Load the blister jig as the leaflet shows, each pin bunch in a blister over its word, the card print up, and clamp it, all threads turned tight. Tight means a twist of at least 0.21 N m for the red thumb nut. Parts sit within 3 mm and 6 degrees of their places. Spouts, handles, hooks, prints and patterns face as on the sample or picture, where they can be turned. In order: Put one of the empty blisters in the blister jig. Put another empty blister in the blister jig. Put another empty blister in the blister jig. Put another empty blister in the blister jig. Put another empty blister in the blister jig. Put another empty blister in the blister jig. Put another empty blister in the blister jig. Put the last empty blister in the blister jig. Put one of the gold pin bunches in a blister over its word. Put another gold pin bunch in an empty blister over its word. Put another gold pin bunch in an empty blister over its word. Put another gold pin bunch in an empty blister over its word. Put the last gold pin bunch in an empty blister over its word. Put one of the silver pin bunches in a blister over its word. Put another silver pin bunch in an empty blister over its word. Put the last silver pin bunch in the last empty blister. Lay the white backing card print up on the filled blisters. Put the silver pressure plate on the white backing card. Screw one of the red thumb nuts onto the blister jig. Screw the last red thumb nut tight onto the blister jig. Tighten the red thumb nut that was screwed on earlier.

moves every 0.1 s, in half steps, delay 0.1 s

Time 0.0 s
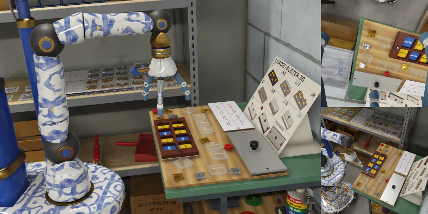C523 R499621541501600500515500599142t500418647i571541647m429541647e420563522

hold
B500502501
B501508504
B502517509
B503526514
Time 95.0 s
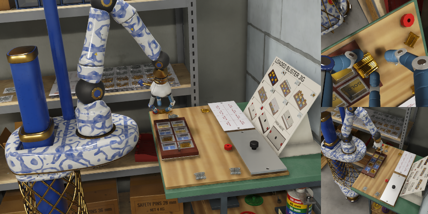C523 R493673646495595531577484561040t500472646i523513646m475515646e448550614

R508516435498508499500
R504524459498504499500
R502524479
R502518494
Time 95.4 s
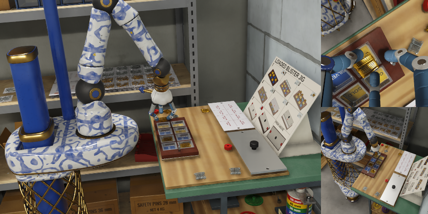C523 R494677636496595531580484558040t500472646i523513646m475515646e451550613

R500510500
hold
R500500500500502500500
hold
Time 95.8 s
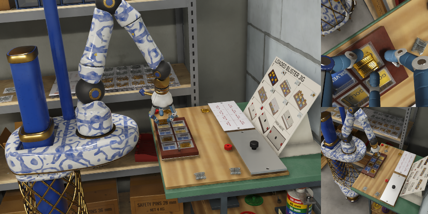C523 R494679636496595531580484558040t500472646i523513646m475515646e453551614

hold
hold
R502502501500498500500
R502506501
R503506499
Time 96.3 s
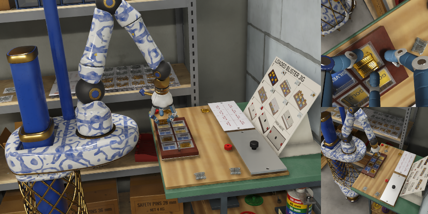C523 R494679636496595531580485558040t500472646i523513646m475515646e453551614

R501504498
R500502500m501498500
Rt500501500m500499500
Rt500499500m499500500
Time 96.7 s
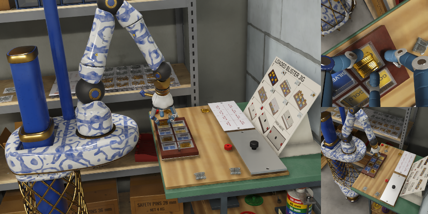C523 R494680636496595531580485558040t500472646i523513646m475515647e454551614

Rt500498500i501501500m499501500
Rt500498500i502501500m498501500
Rt500497500i503502500m498501500
Rt500495500i506504501m496502500
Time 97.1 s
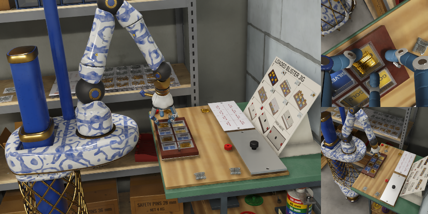C523 R494680636496595531580485558045t500469647i524514646m473516647e454551614

Rt500495500i506503501m496502500
hold
Ri503501500
hold
hold
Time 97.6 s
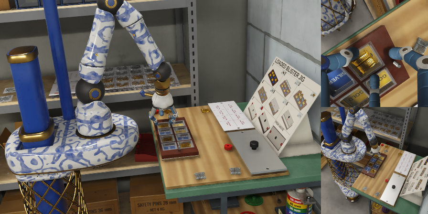C523 R494680636496595531580484558055t500464647i531518647m469518647e454551614

R500490500
R502478501500498500500
R510470510497490501500
R523468520496478499500
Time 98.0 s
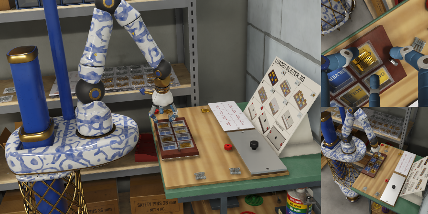C523 R495676637495595530578485561056t500464647i531518646m469518647e451550613

R543478536492462497500e515510532
R556488550491448496500e534522550
R563496557489440495500
R564500558490438493500
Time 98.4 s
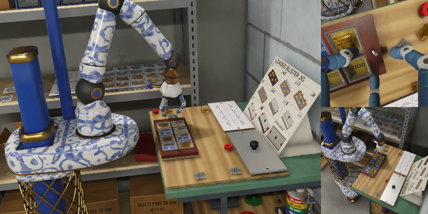C523 R506673646488597520552488585056t500464647i531518646m469518647e457554622

R564500558490438493500
R563500560491438492500
R563500560493438488500
R564500558495438487500
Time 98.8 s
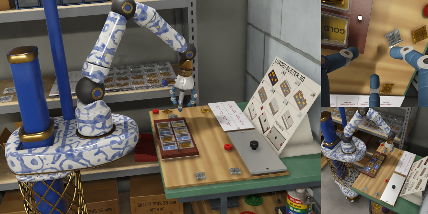C523 R519673659488599508507493600056t500464647i531518646m469518647e466562632

R564500558496438488500
R564502558496438488500
R561502556499440487500
R556504553501444488500e524536528
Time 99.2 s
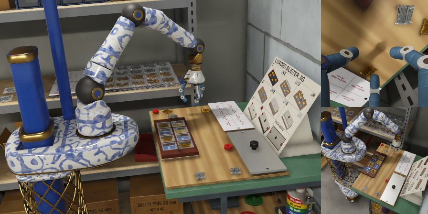C523 R533673671494600500462498592056t500464647i531518646m469518647e474570639

R545514540502456489500
R531528529501468491500
R517538514502484494500
R505540503
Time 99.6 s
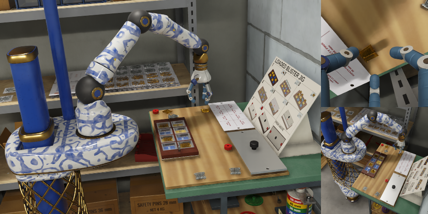C523 R540678678500600500440500580056t500464647i531518646m469518647e478577643

R498534499
R500520500500500500500
R500510500
hold
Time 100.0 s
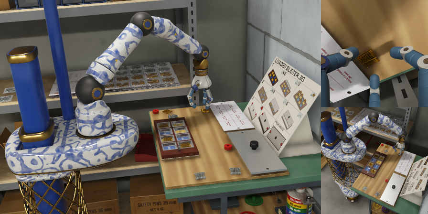C523 R540684678500600500440500580056t500464647i531518646m469518647e480579644

hold
hold
R504502501
R506506502
R508512503
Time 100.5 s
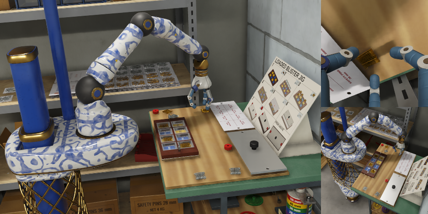C523 R541684678500600500440500580056t500464647i531518646m469518647e480580644

R508514503
R506516502
R503516499
R500512500
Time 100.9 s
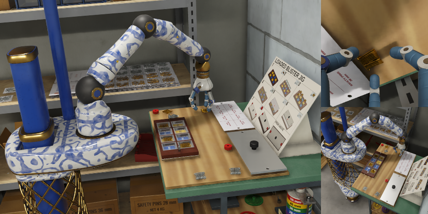C523 R542687678500600500440500580056t500464647i531518646m469518647e482582645

R498508499
R497504493
R497500486
R497498479
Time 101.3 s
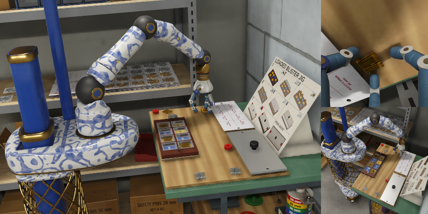C523 R542689677500600500440500580056t500464647i531518646m469518647e482582645

R497500476
R497498476
R496498478
R499492487
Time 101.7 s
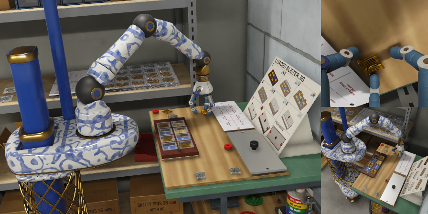C523 R541689673500600500440500580056t500464647i531518646m469518647e482580642

R499486497
R501478503
R499474502
R500482500
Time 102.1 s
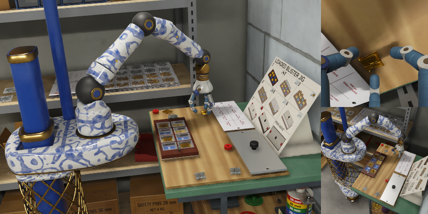C523 R541685672500600500440500580056t500464647i531518646m469518647e480578641

hold
hold
hold
R498490499
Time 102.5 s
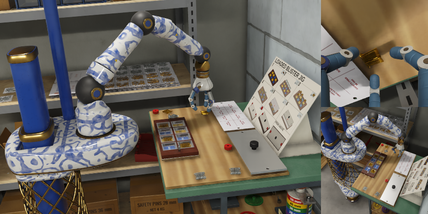C523 R541684672500600500440500580056t500464647i531518646m469518647e480577641

R500482500500504500500
R500476500500516500500
R500478500500530500500
R498486499500546500500
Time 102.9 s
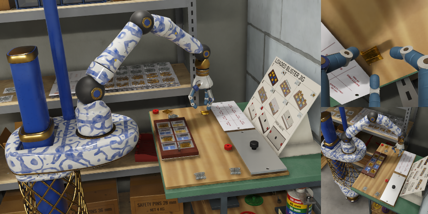C523 R541680672500600500447500585056t500464647i531518646m469518647e479576641

R497494501500556500500e486500517
R499498502500562500500
R499498502498562499500
R498498499498564499500
